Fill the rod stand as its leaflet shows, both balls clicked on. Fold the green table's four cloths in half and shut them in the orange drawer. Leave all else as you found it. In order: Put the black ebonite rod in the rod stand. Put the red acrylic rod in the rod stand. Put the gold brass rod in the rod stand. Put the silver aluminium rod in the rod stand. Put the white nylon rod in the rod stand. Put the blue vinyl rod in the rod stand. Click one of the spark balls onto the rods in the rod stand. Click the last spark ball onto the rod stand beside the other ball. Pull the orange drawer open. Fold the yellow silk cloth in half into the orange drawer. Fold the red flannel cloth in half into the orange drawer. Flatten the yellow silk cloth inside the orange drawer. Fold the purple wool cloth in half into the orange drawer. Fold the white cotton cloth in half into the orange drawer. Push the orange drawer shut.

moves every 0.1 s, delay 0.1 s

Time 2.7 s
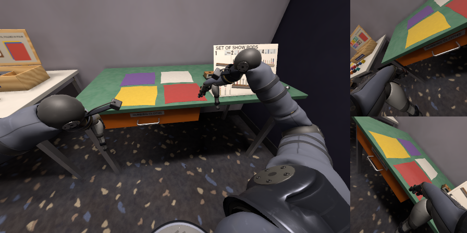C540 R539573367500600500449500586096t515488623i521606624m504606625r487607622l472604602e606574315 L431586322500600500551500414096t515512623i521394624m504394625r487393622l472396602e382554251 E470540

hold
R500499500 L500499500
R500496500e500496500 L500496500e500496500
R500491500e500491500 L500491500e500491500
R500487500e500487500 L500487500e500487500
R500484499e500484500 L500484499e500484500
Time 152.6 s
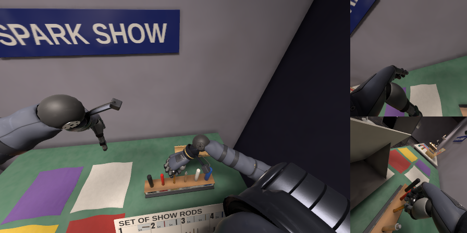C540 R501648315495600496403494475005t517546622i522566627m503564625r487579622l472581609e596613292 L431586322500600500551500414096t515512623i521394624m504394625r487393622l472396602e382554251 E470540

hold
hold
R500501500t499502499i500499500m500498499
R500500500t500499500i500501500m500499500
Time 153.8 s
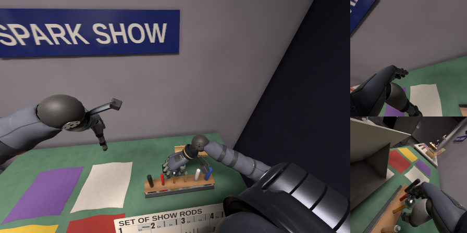C540 R500648315495600496403494475043t515521624i522578626m504580626r487594622l472595607e596613292 L431586322500600500551500414096t515512623i521394624m504394625r487393622l472396602e382554251 E470540

R497498500i500499500r500494500l500494502
R497497499r500494500l500495501
Rt500499500r500494500l500495500
Rr500494500l500495500
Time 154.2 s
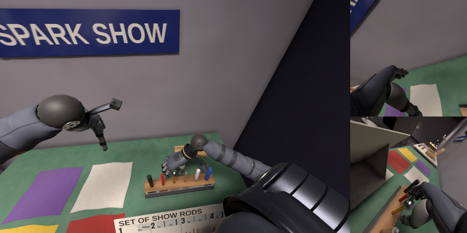C540 R500647315495600496403494475045t515517624i521577626m504578626r487587622l472588609e595614293 L431586322500600500551500414096t515512623i521394624m504394625r487393622l472396602e382554251 E470540

Rr500493500l500494500
Rr500494500l500495500
R500499500
R500493500500500499500
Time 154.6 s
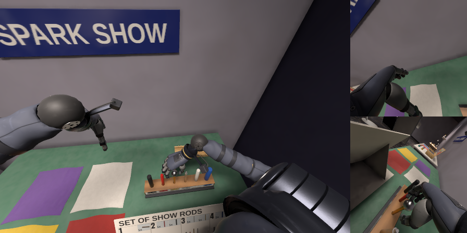C540 R500647315495600496403494475046t515517624i521577626m504577626r487579622l472581609e595614293 L431586322500600500551500414096t515512623i521394624m504394625r487393622l472396602e382554251 E470540

R500486499501500498500
R500484498502500498500
R500484498502500498500
R500483499502500498500e496499507
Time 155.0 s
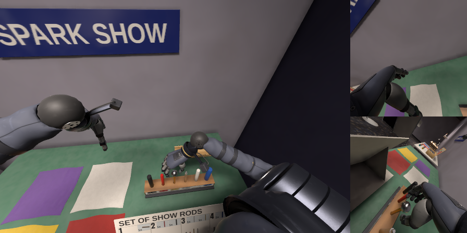C540 R500642314498600498403497475046t515517624i521577626m504577626r487578622l472580609e594613295 L431586322500600500551500414096t515512623i521394624m504394625r487393622l472396602e382554251 E470540

R500484499502500498500
R500490499
R500497500500500499500
hold
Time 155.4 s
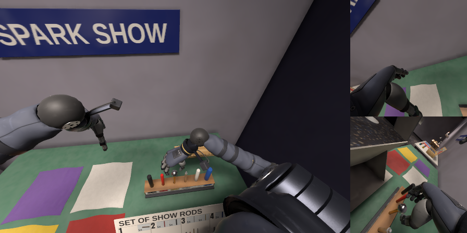C540 R500637314500600500403500475046t515517624i521577626m504577626r487578622l472580609e593612298 L431586322500600500551500414096t515512623i521394624m504394625r487393622l472396602e382554251 E470540

hold
Rt500503500i500495500m500495500r500495500l500495500
Rt500504500i500494500m500494500r500494500l500494500
Rt500504500i500494500m500494500r500494500l500494500
Rt500504500i500494500m500494500r500494500l500494500
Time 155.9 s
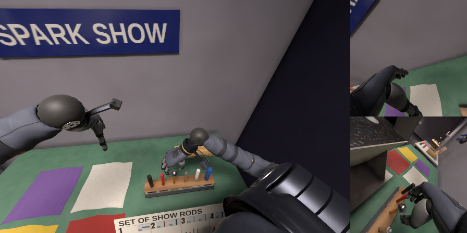C540 R500637314500600500403500475040t515519624i521573626m504573626r487574622l472576609e593612298 L431586322500600500551500414096t515512623i521394624m504394625r487393622l472396602e382554251 E470540

Rt500504500i500494500m500494500r500494500l500494500
Rt500504500i500493500m500494500r500494500l500495500
Rt500504500i500493500m500494500r500494499l501495500
Rt500505500i500493500m500494500r500494500l501495500
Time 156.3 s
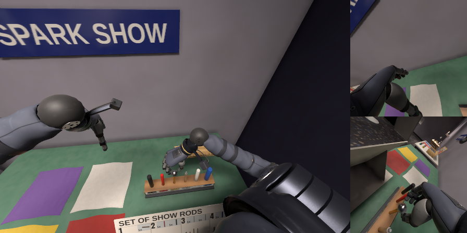C540 R500637314500600500403500475028t515523624i521565626m504566626r487566622l472569609e593612298 L431586322500600500551500414096t515512623i521394624m504394625r487393622l472396602e382554251 E470540

Rt500505500i500493500m500494500r500494500l500495500
Rt500505500i500493500m500494500r500495500l500496500
Rt500505500i499493500m500494500r500494500l500496500
Rt500505500i499494499m500494499r500494500l500495500
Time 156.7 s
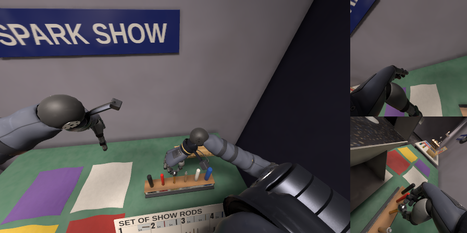C540 R500637314500600500403500475014t515529624i522557626m504558626r487559622l472563609e593612298 L431586322500600500551500414096t515512623i521394624m504394625r487393622l472396602e382554251 E470540

Rt500505500m500494499r500494500l500495500
Rt500505500l500495500
Rt500506500m500498500l500495500
Rt500506500
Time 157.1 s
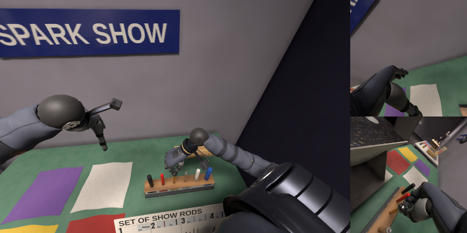C540 R500637314500600500403500475001t515535625i521551625m504551625r487552622l472557609e593612298 L431586322500600500551500414096t515512623i521394624m504394625r487393622l472396602e382554251 E470540

Rt500506500
Rt500504499i500498500m500499500
Rt501513495i500492498m500496499
Rt503523489i499486494m501494497
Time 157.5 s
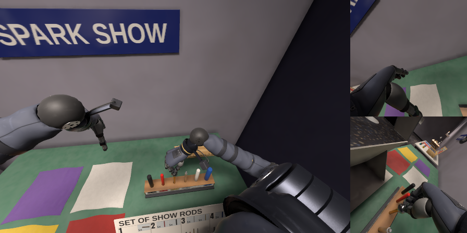C540 R500637314500600500403500475000t515540625i521552626m504550625r487551622l472553609e593612298 L431586322500600500551500414096t515512623i521394624m504394625r487393622l472396602e382554251 E470540

R501504500t501513495i499492496m500497498
R501508500t501505498i499495498m500500499
R500509500t501501500i500497499m500501500
R500507499i500497499
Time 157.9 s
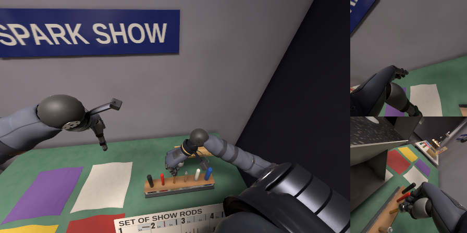C540 R500639314500600500403500475000t514544623i521552626m504549624r487551622l472553609e593612297 L431586322500600500551500414096t515512623i521394624m504394625r487393622l472396602e382554251 E470540

R501507499t501507497i500495498m500499500
R501508500t502519492i499488495m500496499
R501510501t504529485i498483492m500494497
R501511501
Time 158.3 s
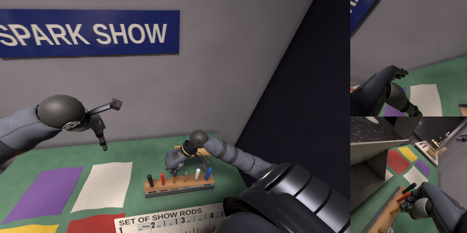C540 R500639315499600500403499475000t515542624i522551626m504548624r487551622l472553609e594612297 L431586323500600500551500414096t515512623i521394624m504394625r487393622l472396602e382554251 E470540

hold
hold
R502506501t505525487
R502501501t504516492i499490495m501500499r500504500l499504501
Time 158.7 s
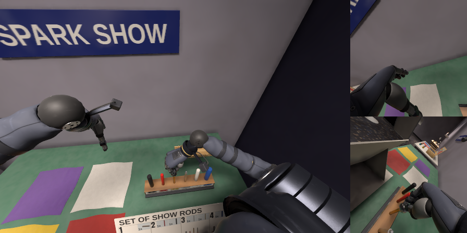C540 R499640315499600500403499475000t514546622i521552626m503547623r487551622l472553609e593613297 L431586323500600500551500414096t515512623i521394624m504394625r487393622l472396602e382554252 E470540

R501497501t502495500i500507500m500513502r500514501l499513501
R500494500t501477503i500523501m500525502r500524501l500521500
Rt500472503i501519501m499525503r501518500
Rt500478501i499515499m501515500r501510499l501510500
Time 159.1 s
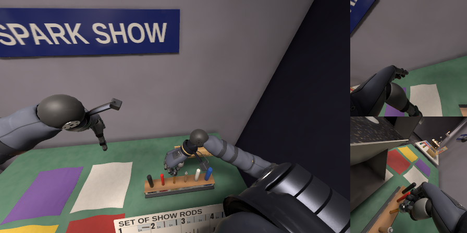C540 R500638314500600499403500475006t515540623i522560626m503561625r487565623l471566610e593612297 L431586322500600500551500414096t515512623i521394624m504394625r487393622l472396602e382554250 E470540

Rt500489500i499507499m501506499r500504499l501506500
Ri499504499
R500500501
hold
